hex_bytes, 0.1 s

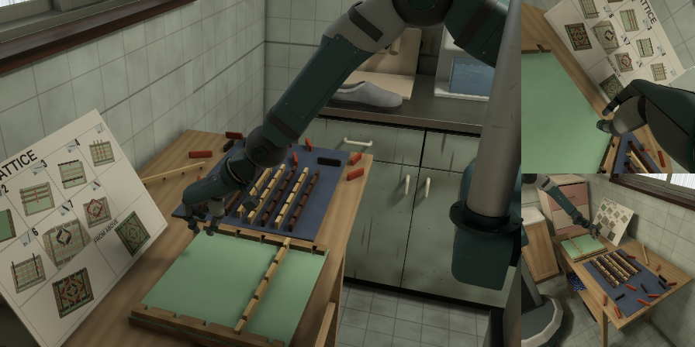R -106 578 895, -4 98 17, -98 -7 18, 3, tips 15 33 124, 16 60 126, 7 43 74. Base. Camera 662, 1 45 89, 100 -1 0

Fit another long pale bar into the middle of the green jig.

800800800800800800F6F8008008008008008008008008009097FF7DB
